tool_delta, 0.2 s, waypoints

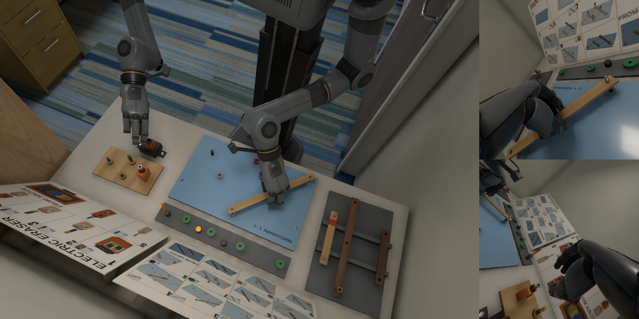R -260 707 452, -18 88 -44, 25 -39 -88, 30, tips 17 23 123, 26 70 124, 6 70 124, -13 40 67. L 105 822 327, 1 100 -3, -40 3 91, 15, tips 17 -32 123, 25 -63 125, 6 -63 124, -14 -43 56. Base. Camera 1696, 2 88 47, 100 -3 0

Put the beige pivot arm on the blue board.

R499500499500500500501t500500500i500501501m500500500r500500499 L501500502500500500486t503480493i499511497m500508497r500500500 B500500500
